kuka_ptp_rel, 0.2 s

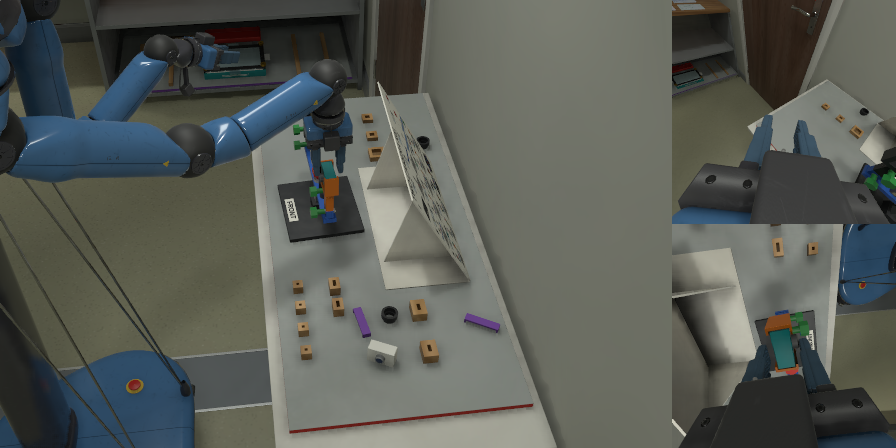R joints -32 54 46 0 -100 117, 620 119 248, 0 0 -100, -100 -8 0, 40. L joints 43 -11 128 0 -54 0, 424 533 283, 65 61 -45, 68 -73 0, 30. Torso joints 751. Base. Camera 467 -1187 1348, 9 71 -70, 99 -13 0

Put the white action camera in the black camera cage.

R: PTP_REL {A1 1.15, A2 -1.01, A3 5.42, A4 0.04, A5 -4.40, A6 -2.63}
L: PTP_REL {A1 -0.08, A2 -0.03, A3 0.08, A4 -0.09, A5 -0.04, A6 0.07}
